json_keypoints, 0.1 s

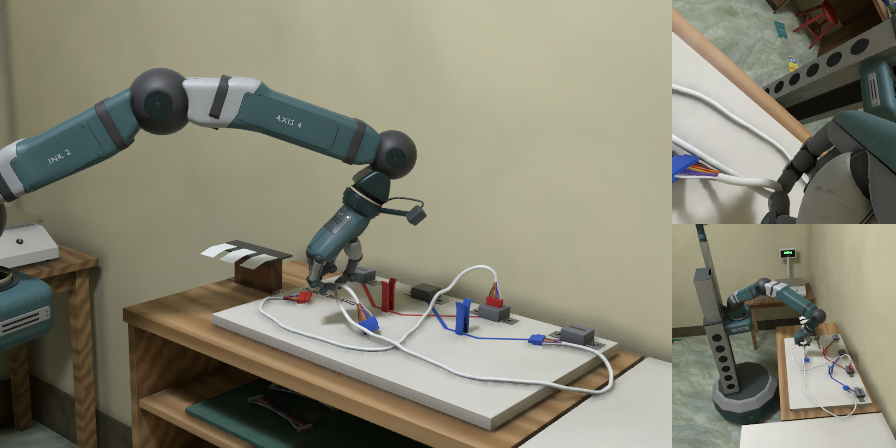R 385 -448 77, 27 15 -95, -85 50 -16, 0, tips 18 36 107, 19 52 108, 7 45 63. Base. Camera -754 -1106 505, 84 48 -24, 50 -86 2
{"arm": {"points": [352.9, -465.4, 191.3, 393.3, -453.0, 78.5, 376.3, -442.9, 75.3], "thumb": [18.3, 36.1, 106.5], "index": [19.1, 51.7, 108.2], "middle": [6.8, 45.4, 62.7]}, "base": [0.0, 0.0, 0.000]}

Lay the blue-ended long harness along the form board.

{"arm": {"points": [381.9, -452.5, 176.6, 411.3, -442.6, 60.2, 394.8, -431.3, 58.7], "thumb": [18.3, 46.0, 101.6], "index": [21.0, 42.7, 102.3], "middle": [6.9, 45.4, 62.7]}}
